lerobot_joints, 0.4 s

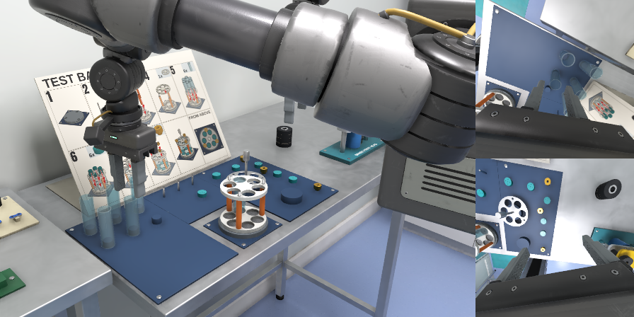R joints 115 31 -112 122 -71 14 -13, 450 -210 144, 0 0 -100, 21 -98 0, 104. L joints 107 21 -121 90 -66 16 69, 573 209 87, 0 0 -100, 100 3 0, 40. Torso joints 775. Base. Camera -13 726 492, 51 -76 -42, -83 -56 1
{"right_j1.pos": 114.7, "right_j2.pos": 31.0, "right_j3.pos": -111.7, "right_j4.pos": 122.1, "right_j5.pos": -71.5, "right_j6.pos": 13.6, "right_j7.pos": -12.8, "right_grip.pos": 95, "left_j1.pos": 107.4, "left_j2.pos": 21.5, "left_j3.pos": -121.1, "left_j4.pos": 89.8, "left_j5.pos": -65.6, "left_j6.pos": 16.5, "left_j7.pos": 69.4, "left_grip.pos": 36, "t1.pos": 775.1, "forward.pos": 0.0, "left.pos": 0.0, "turn_left.pos": 0.0}

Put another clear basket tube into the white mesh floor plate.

{"right_j1.pos": 114.7, "right_j2.pos": 30.9, "right_j3.pos": -111.7, "right_j4.pos": 122.1, "right_j5.pos": -71.5, "right_j6.pos": 13.6, "right_j7.pos": -12.8, "right_grip.pos": 95, "left_j1.pos": 105.5, "left_j2.pos": 21.2, "left_j3.pos": -121.3, "left_j4.pos": 89.1, "left_j5.pos": -64.6, "left_j6.pos": 15.0, "left_j7.pos": 69.1, "left_grip.pos": 36, "t1.pos": 775.1, "forward.pos": 0.1, "left.pos": 0.0, "turn_left.pos": 0.0}
